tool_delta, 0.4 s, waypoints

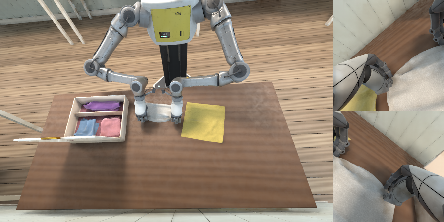R -224 982 446, 0 100 0, -7 0 -100, 11, tips 16 38 134, 25 65 136, 6 65 136, -11 64 131. L -29 985 433, 0 100 0, 4 0 100, 1, tips 18 -48 130, 25 -64 133, 6 -65 133, -11 -65 131. Base. Camera 999, -8 89 44, 100 9 0

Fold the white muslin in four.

R500496502500500500489t502520493i498488496m500494497r500495500 L500507503498500500499t499493498i499509498m500504500r500503500 B500500500
